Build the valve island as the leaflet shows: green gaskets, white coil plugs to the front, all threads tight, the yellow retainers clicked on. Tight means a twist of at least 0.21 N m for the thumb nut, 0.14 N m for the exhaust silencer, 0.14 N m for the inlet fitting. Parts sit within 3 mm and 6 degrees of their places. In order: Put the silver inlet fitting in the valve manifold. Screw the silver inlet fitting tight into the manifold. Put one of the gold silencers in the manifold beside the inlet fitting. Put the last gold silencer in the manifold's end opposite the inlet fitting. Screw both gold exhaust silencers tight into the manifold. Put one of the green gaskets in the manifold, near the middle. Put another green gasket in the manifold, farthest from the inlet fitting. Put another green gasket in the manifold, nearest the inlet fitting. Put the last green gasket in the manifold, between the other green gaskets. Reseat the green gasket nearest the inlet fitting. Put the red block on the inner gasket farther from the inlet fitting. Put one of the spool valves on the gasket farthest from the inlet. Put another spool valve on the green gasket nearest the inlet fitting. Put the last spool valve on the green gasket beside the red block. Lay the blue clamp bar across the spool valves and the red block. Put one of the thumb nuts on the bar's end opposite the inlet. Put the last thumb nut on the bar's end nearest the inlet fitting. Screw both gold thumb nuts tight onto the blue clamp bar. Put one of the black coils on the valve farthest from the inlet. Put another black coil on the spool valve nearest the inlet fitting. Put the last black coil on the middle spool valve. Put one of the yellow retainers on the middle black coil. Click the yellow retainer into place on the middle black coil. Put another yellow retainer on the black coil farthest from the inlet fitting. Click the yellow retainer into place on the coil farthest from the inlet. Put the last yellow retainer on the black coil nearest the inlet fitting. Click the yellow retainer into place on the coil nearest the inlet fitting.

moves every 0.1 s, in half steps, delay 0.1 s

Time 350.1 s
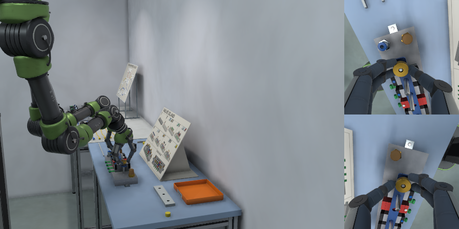C512 R444644655500600499432499427027t500479644i512521645m488525647e402593561 L427644707500600501597500475020t500519644i512482646m488482646e361599641

Rt500496501i500504501 L497496495500612500500t500487496i500510497m500510497
Rt500497501 L497496495500580500500
R496498497
Rt500498501
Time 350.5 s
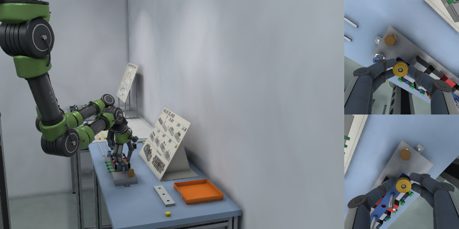C512 R445644655501600500446501416032t500475645i512524646m488525647e402594560 L427644707500600501571500430019t500518645i512482646m488482646e365598648

Lt500490496i500509497m500509497
R498498496
Lt500491497i500508497m500508498
Lt500492497
Rt500506500i500496500m500495500 L499498498t500496499i500504499m500504499
R496498497 L503498501500496500500t500499500i500501500m500501500
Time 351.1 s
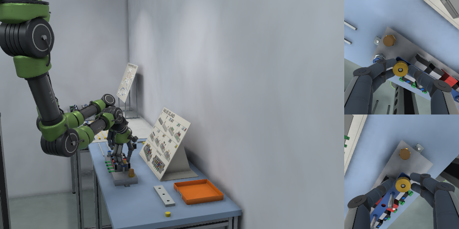C512 R445644655501600500446501416032t500475646i512524646m488524647e402594560 L427644707500600500570500429020t500519645i512482646m488481646e366598649

Rt500506500i500496500m500495500 L504498503500474500500t500501500i500499500m500499500
R497500499501502502500i500496500m500495500 L504498503500438500500t500502500i500497500m500497500
R499500498499524503500t500506498i500497499m500496499 L501498502500404500500t500504500i500496500m500496500
R499500498499560503500t500512495i500493498m500492497 L501498502500388500500i500496500
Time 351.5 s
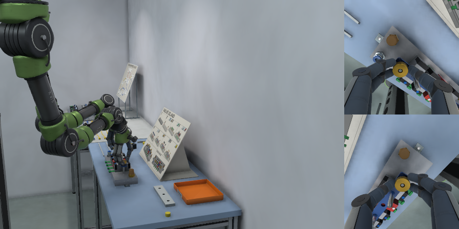C512 R444644655500600500443500418023t500480646i512519646m488520647e402594560 L428644708499600500588500453026t500521645i512479647m488478647e364598646

R498500496500594500500m500491497 L500498500502382499500t500503500i500497500
R498498496499614498500t500509496m500492497 L500498500502382499500t500502500i500497500
R500498496499622498500t500509497m500490497 L497498499502382499500i500498500
R501498497499624498500t500511496i500494498m500489496 L497498499502382499500
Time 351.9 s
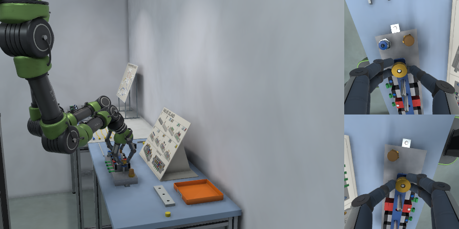C512 R444644654499600500406499466020t500482644i512517646m488520647e402592566 L428644708499600499598501521032t500524645i512476647m488476647e358599637

R501498497499624498500t500513496i500492498m500488496 L500496500503404496500t500501500
R501498497499624498500i500492497 L503496501503442496500
R501496497499602498500t500511496m500487496 L502498499t500501500m500499500
R502496499499562498500t500510496
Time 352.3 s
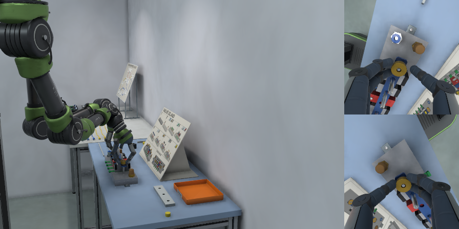C512 R444644654500600501407499536019t500483644i512518646m488521647e404586577 L428644709501600500580499560033t500525645i512475647m488475647e356599635

Lm500501500
Rt500509497i500492498m500488496
Rt500508497
hold
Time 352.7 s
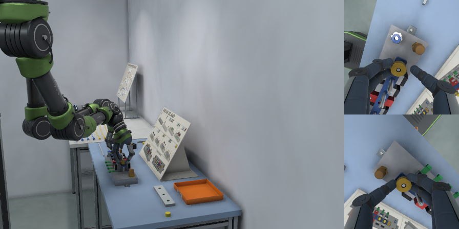C512 R444644654500600500411500546020t500483644i512518646m488521647e404585579 L428644708501600500580499560033t500526645i512475647m488475647e356599635

R499500498i500492497 Lm500501499
hold
hold
R501498497 L499498498m500502500
R499498498
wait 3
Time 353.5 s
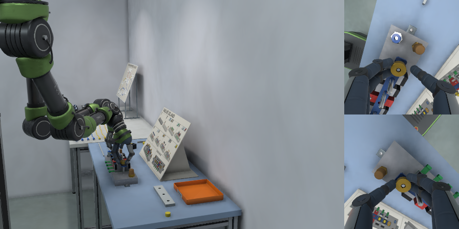C512 R444644654500600500411500546020t500482645i512517645m488521646e404585579 L428644709501600500580500560033t500526645i512475647m488475647e356599635

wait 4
Lm500503499
Rt500505498i500496499m500493498 Lt500496500i500505500m500501500
R504498498500498500500t500501500i500499500m500499500 L498498496501500502500
R504496498500482500500t500499500i500501500m500501500 Lt500496500i500505500
R504498500500444500500t500498500i500502500m500502500 L498498496501502502500i500501500
R503498501500408500500t500496500i500503500m500503500 L500498496500516500500t500495498i500505498m500505498
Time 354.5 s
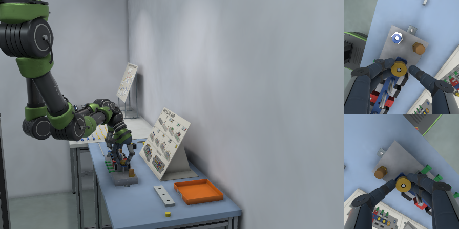C512 R444644654500600500409500541023t500481645i512520646m488522647e404586577 L428644708500600500580500560028t500522645i512479647m488475647e355599635

R500498500500386500500m500503500 L500498496500552500500t500486494i500512495m500513496
R499498498502380499500i500501499 L500498496500586500500t500478489i500520492m500519493
R499498498502380499500t500498500m500501500 L501498497500608500500t500480490m500518494
R497500499502380499500t500497500i500502500 L501496497500616500500t500485494i500515495m500514496
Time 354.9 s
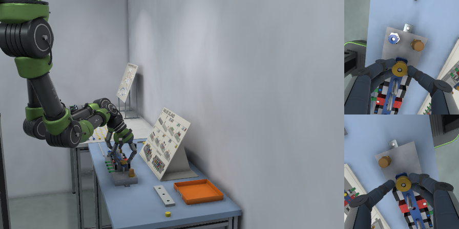C512 R444644654499600499403499476029t500478645i512522646m488525647e402591567 L428644708499600500595501531019t500517643i512481646m488479645e357599637

R497500499502380499500i500502501m500499500 L501496497499620498500t500484494i500516495m500515496
R497498499504394498500 L498496496499620498500t500481492i500518493m500517494
R500498500504432500500 L498496496499620498500t500479490i500520492m500519493
R500498500503468501500t500499501 L499496498499604498500t500480491i500518493m500518494
